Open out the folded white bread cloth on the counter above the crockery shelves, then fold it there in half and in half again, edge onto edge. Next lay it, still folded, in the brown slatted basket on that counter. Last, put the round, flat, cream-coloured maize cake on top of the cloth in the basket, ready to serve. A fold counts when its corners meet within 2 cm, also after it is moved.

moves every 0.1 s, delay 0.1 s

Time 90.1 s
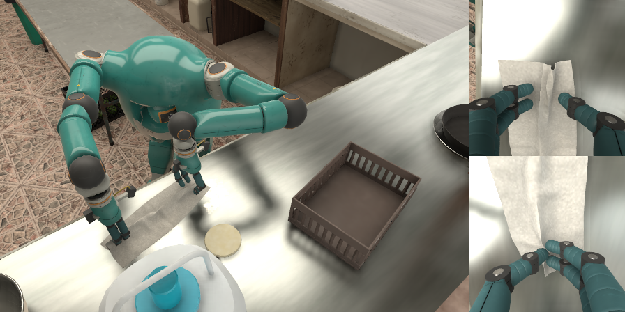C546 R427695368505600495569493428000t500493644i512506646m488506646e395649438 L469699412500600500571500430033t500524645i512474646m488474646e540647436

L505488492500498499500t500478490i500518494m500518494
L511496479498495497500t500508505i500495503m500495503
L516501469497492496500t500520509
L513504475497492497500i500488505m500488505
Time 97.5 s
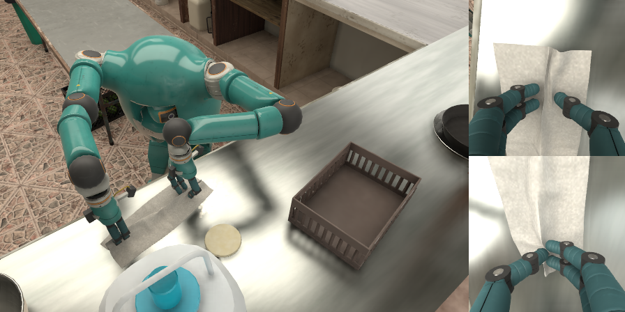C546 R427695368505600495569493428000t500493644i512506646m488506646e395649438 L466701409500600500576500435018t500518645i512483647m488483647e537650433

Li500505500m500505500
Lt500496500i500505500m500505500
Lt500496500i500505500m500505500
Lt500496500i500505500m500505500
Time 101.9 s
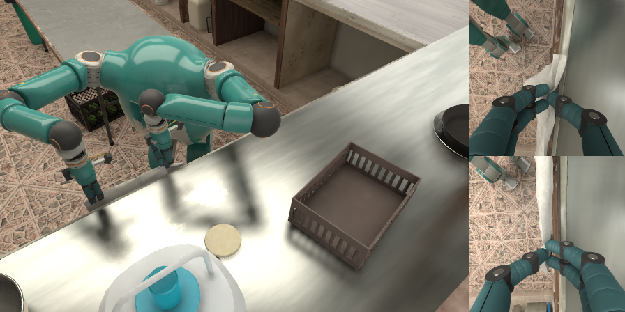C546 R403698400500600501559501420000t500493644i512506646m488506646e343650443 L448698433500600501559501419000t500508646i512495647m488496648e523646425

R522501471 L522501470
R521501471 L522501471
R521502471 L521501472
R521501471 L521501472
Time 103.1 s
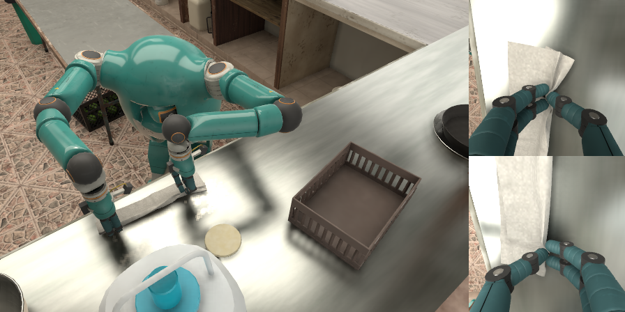C546 R421699376500600500560500420000t500493644i512506646m488506646e376650436 L466699409500600501559500420000t500508646i512495647m488496648e537648433

R490471514500490500500 L489472514500489500500
R489476516500488500500 L488477516501488500500
R486480519500487500500e471489506 L486480519500488500500
R483484522501487500500e469490507 L484483522500487500500
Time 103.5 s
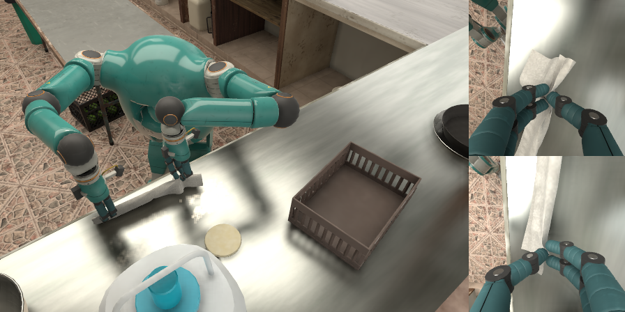C546 R417687382500600500571500430000t500493644i512506646m488506645e369645437 L462688415500600500571500429000t500508646i512495647m488496648e534643432

R482489525501488500500 L482489524500488500500e487486497
R482494525500490500500 L481494525500490500500e486488496
R481499525500492500500 L481499525501491500500
R481502525501493500500 L482502525501492500500
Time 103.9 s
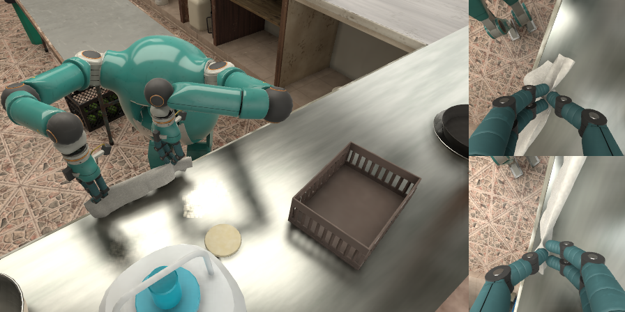C546 R409682392500600499583500443000t500493644i512506646m488506645e354642440 L454683425500600499582499443000t500508646i512495647m488496648e528638430

R481503525501494500500 L481503525500494500500
R482504524501495500500 L482504524500496500500
R489503515 L489503515500497500500
R496501505 L497501505
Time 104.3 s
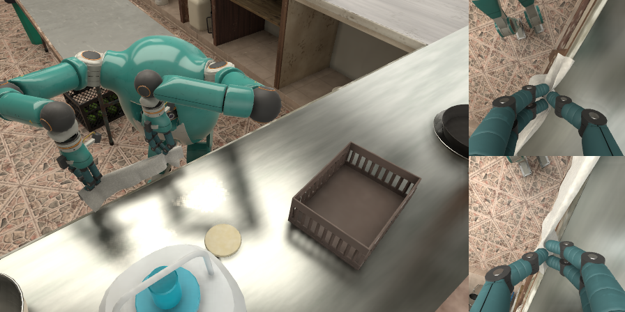C546 R401684403500600499588500452000t500493644i512506646m488506645e341643445 L446684436500600500587500451000t500508646i512495647m488496648e520635427

R501500500
hold
hold
hold
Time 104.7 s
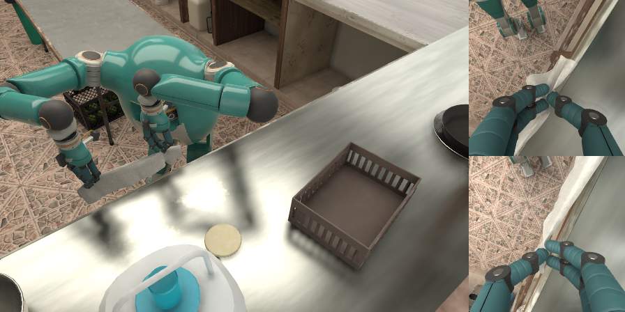C546 R400684404500600500588500452000t500493644i512506646m488506645e340644446 L445684438500600500588500452000t500508646i512495647m488496648e519635427

R500500500 L500500500
hold
hold
hold
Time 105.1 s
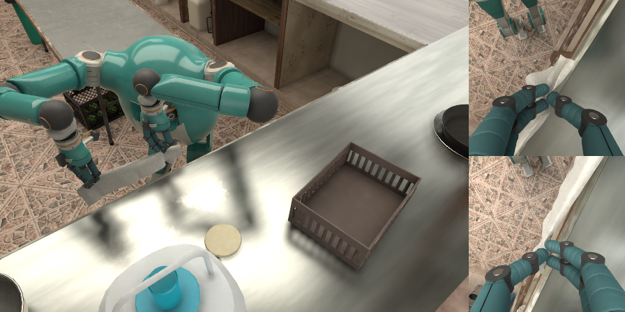C546 R400684404500600500588500452000t500493644i512506646m488506645e340644446 L445684438500600500588500452000t500508646i512495647m488496648e519635427

hold
hold
hold
hold
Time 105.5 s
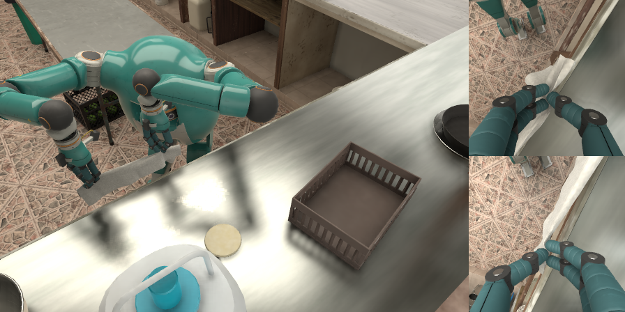C546 R400684404500600500588500452000t500493644i512506646m488506645e340644446 L445684438500600500588500452000t500508646i512495647m488496648e519635427

hold
hold
hold
hold
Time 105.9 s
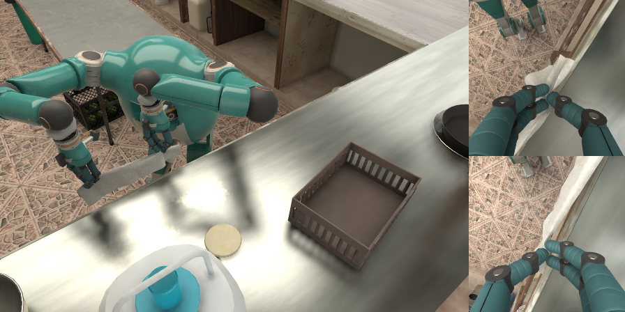C546 R400684404500600500588500452000t500493644i512506646m488506645e340644446 L445684438500600500588500452000t500508646i512495647m488496648e519635427

hold
hold
hold
hold
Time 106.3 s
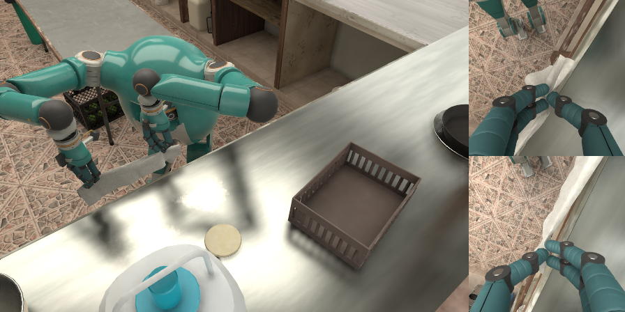C546 R400684404500600500588500452000t500493644i512506646m488506645e340644446 L445684438500600500588500452000t500508646i512495647m488496648e519635427

hold
hold
hold
hold
hold
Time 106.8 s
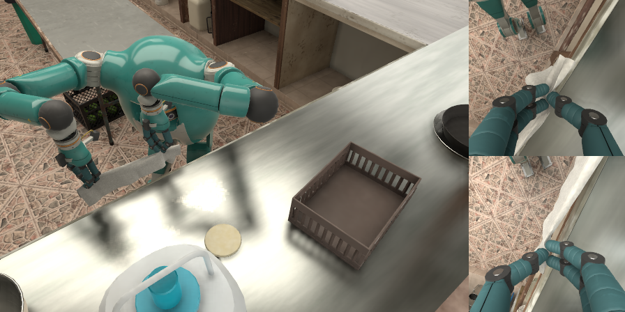C546 R400684404500600500588500452000t500493644i512506646m488506645e340644446 L445684438500600500588500452000t500508646i512495647m488496648e519635427

R493510509 L493510509500505500500
R488521517 L488521516500510500500
R493526507 L494527508501510500500
R504526493500501500500 L505527493501506500500
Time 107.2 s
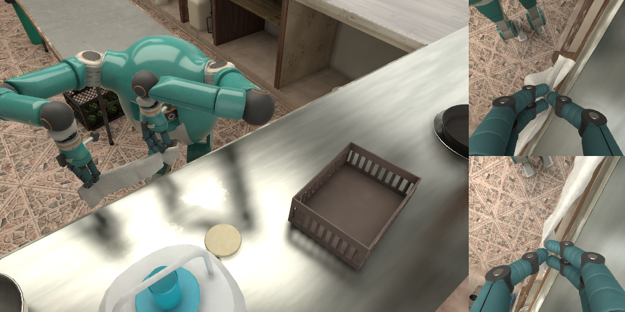C546 R397688408500600500588500452000t500493644i512506646m488506645e336646447 L443689441500600500584500446000t500508646i512495647m488496648e516637425

R515521482500502500500 L514521482500503500500
R518512476 L518512476
R519506474500501500500e529500486 L520505474
R520503472500501500500e531498487 L521503472
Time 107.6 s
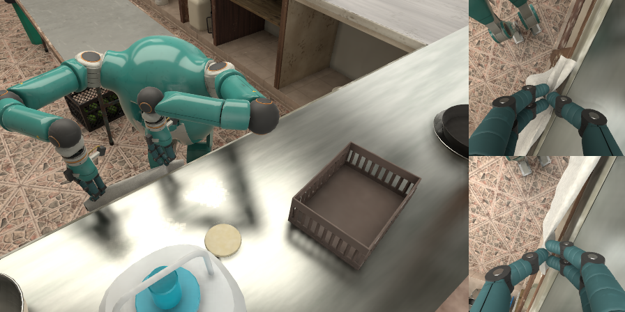C546 R401697403500600500587500450000t500493644i512506646m488506645e341651444 L446697436500600500580500441000t500508646i512495647m488496648e521643425

R521502472 L521502472
R521502472 L521502472
R520500472 L520500472
R520501472 L520501473500501501500e516499510
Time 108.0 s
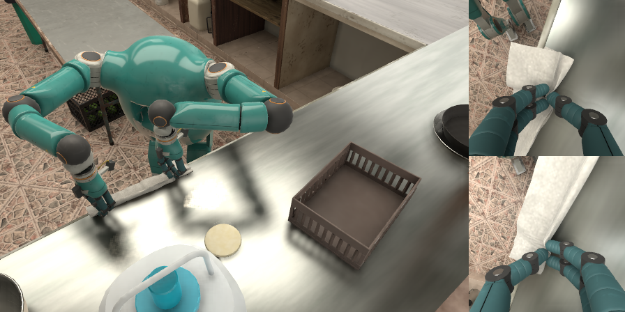C546 R411698389500600501586501450000t500493644i512506646m488506645e356651438 L456699423500600500581500441000t500508646i512495647m488496648e531646429

R520501472499501500500 L520501473e515501509
R519500474 L519500474e510503506
R511501484 L512500484e504501503
hold
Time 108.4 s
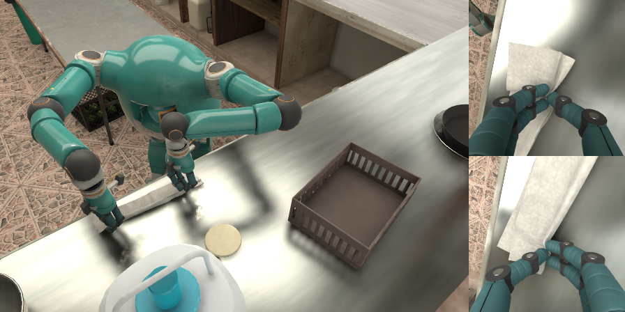C546 R420699378500600501586501449000t500493644i512506646m488506645e374651436 L465699411499600501580501440000t500508646i512495647m488496648e537647433

R499500500
hold
hold
L500501500
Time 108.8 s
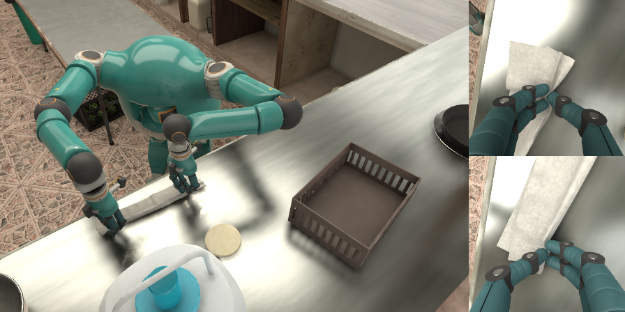C546 R421699376500600500586500449000t500493644i512506646m488506645e377651436 L466699409500600500580500440000t500508646i512495647m488496648e537646433

R500500500t500499500i500501500m500502500 Lt500495497i500503497m500503497
Rt500492501i500508500m500508501 Lt500504499i500494499m500493499
Rt500487501i500512500m500512501 Lt500511499i500487499m500486499
Rt500489501i500511501m500511501 Lt500513500i500486500m500486500
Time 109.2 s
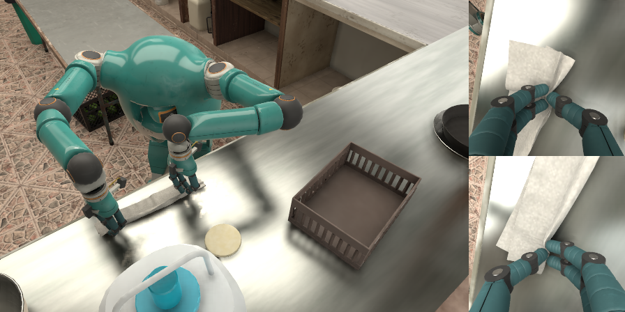C546 R421699376500600500586500449000t500491644i512508646m488508646e377651436 L466699409500600500580500440000t500509645i512494646m488494647e537646433

Lt500508500i500491500
Lm500496500
hold
hold
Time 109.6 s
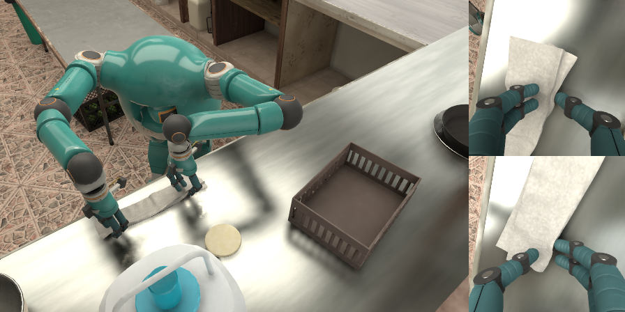C546 R421699376500600500586500449021t500481645i512518647m488518647e377651436 L466699409500600500580500440021t500520645i512482646m488481647e537646433

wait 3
R500498500 L500498500
R500489500500503500500 L500490500500502500500
R500481500500507500500 L500483500500504500500
R499483501500510500500 L500484501500506500500
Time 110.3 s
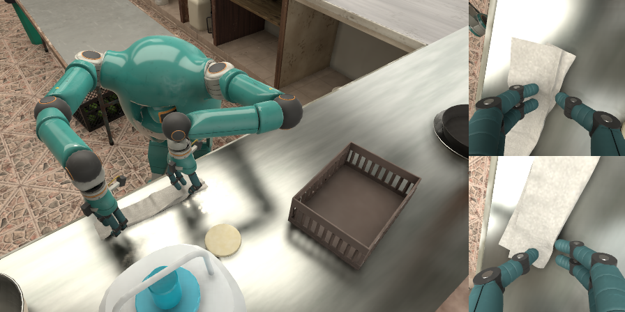C546 R421695376500600500584500446022t500480645i512519647m488519647e377650436 L466696409500600500579500438022t500520645i512481646m488481646e537646433

R497490501500511500500 L501489504500508500500
R492495503500513500500 L502494510500509500500
R488497505500514500500 L504496517500511500500
R484498507500516500500 L506498525500513500500
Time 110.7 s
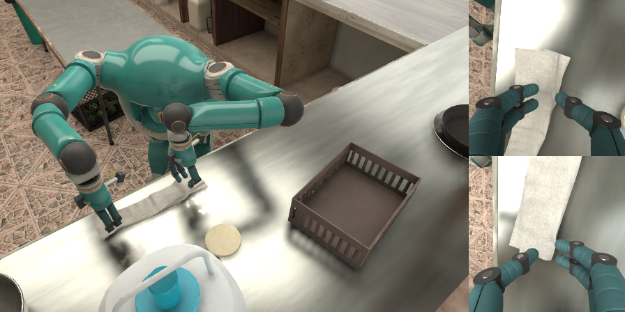C546 R418691377500600500573500432022t500480645i512519647m488519647e376647436 L467692412500600500570500429022t500520645i512481646m488481646e538644434

R483499508500516500500 L507499528500513500500
R488500505500510500500 L504499518500508500500
L501500506
hold
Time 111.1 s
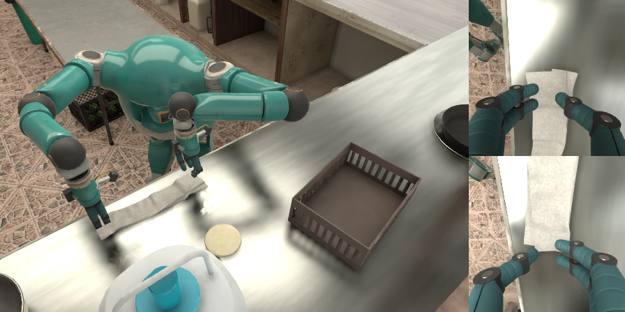C546 R412691380500600500559500419022t500480645i512519647m488519647e367647437 L469691422500600500559500419022t500520645i512481646m488481646e542643438

R501500500
L500500500
hold
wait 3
R500499500500478500500t500504500i500495500m500495500e500496501 L500500500500522500500t500499500i500501500m500501500
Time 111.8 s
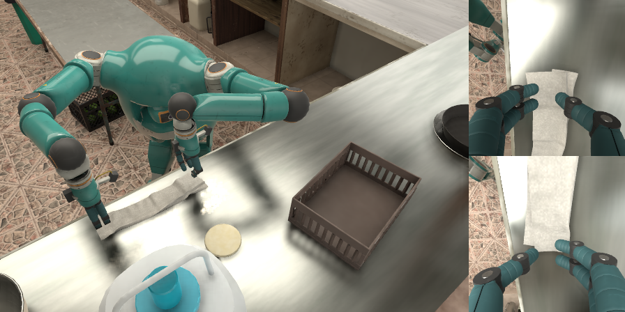C546 R413691380500600500559500420022t500480645i512519647m488519647e367647437 L469691421500600500559500419022t500520645i512481646m488481646e542643438

R500499500500457500500 L500500500500543500500t500495499i500503499m500504499
R500500500500450500500t500502499i500498499m500498499 L500500500500550500500t500499500i500501500m500501500
R501501500501448500500t500509497i500492497m500493497 L500500500500551500500t500496499i500504499m500504499e499504498
R500500500501448500500t500502499i500497499m500497499 L500500500500552500500t500502501i500499501m500499501
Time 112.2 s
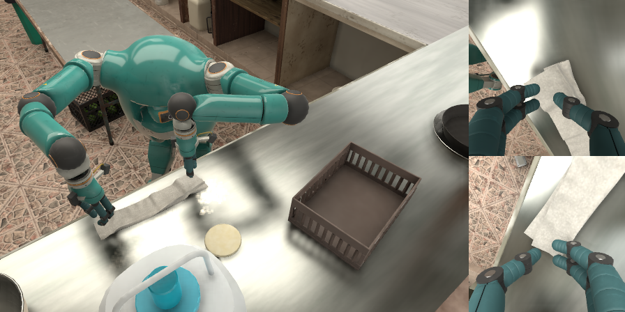C546 R413691380500600500595500468014t500484645i512515646m488515646e367647437 L469691421500600500502500400017t500517645i512483646m488483646e542645437

R500500500500448499500t500506498i500494498m500494498 L500500500500552500500
R500500500500449499500t500509496i500492497m500492497e499498500 L500500500500552500500
R500501501500452500500t500508497i500493498m500493498 L499501500500548501500m500499500e499503499
R505506505500470500500t500494504i500506503m500506503 L492507503500530501500
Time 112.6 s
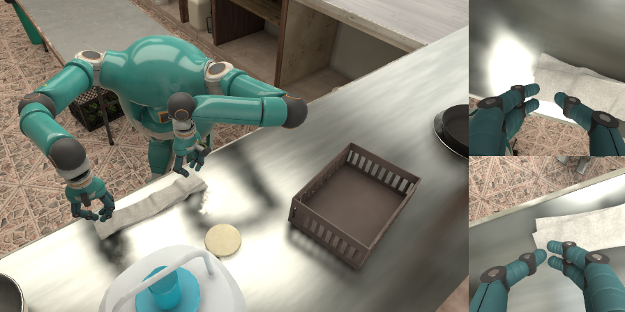C546 R413691380500600500590500544000t500493641i512506643m488507643e367647437 L469691421500600500431500428019t500519646i512482647m488483647e541647436

R510512508 L486511505
R507509506m500507503 L490509504
R503503502500500500500t500497501
Ri500501500 L500500500
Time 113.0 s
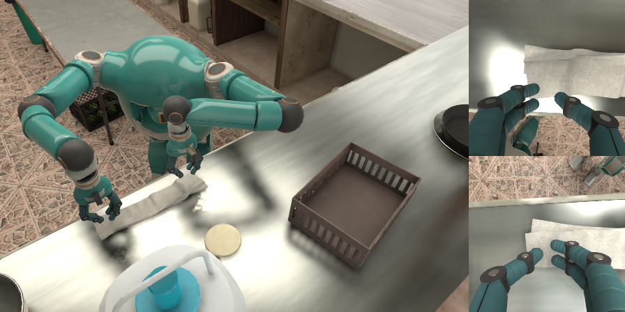C546 R415694382500600500581500559011t500486646i512513647m488513647e366649436 L465695423500600500419500441020t500519646i512482647m488482647e538649434

hold
hold
hold
R500507500 L500507500500500499500
R500514500501500499500 L500514500
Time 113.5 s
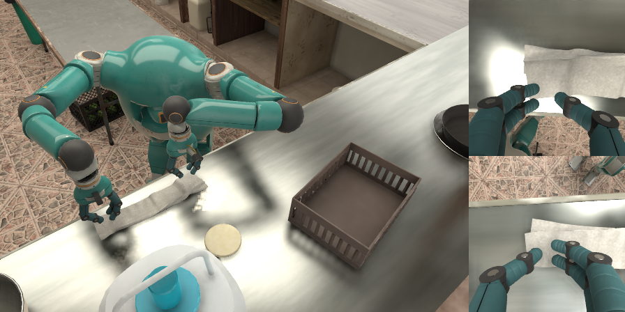C546 R416694382500600500580500559012t500485646i512514647m488514647e366649436 L465695423500600500420500441020t500519646i512482647m488482647e538649433

R499518500 L500517500
R500516500501500498500 L500515500
R500509500 L500509500
R500504500t500499500
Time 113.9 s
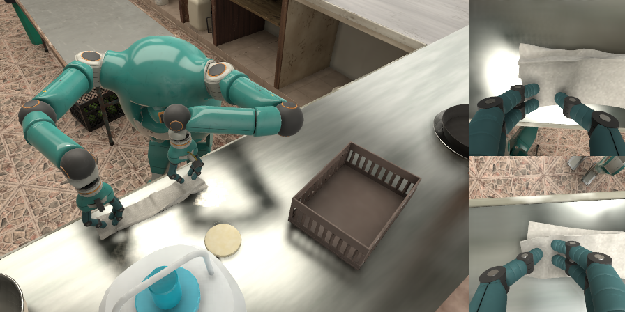C546 R416701382502600501580497559011t500486645i512514647m488514647e365653436 L465701423500600500420500441019t500519645i512482647m488482647e539652433

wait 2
R500503500t500498501i500501500m500501500
R500502500
Lt500501500m500499500
hold
Rt500498501i500501501m500501500
hold
Rt500503501i500497501m500497501 Lt500497501i500504500m500503501
Rt500504500i500495500m500496500 Lt500496500i500505500m500504500
Rt500505500i500495500m500495500 Lt500496500i500505500m500505500
